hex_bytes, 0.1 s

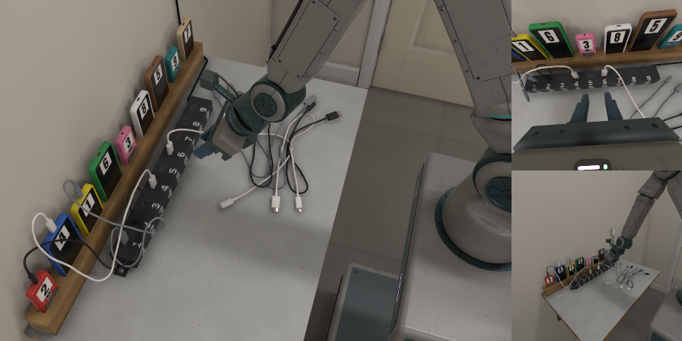R -100 772 614, -59 79 18, 29 0 96, 29. Base. Camera 891, 0 81 58, 100 1 0

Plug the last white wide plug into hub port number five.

7F48037FD80B7E782DBC9800800800
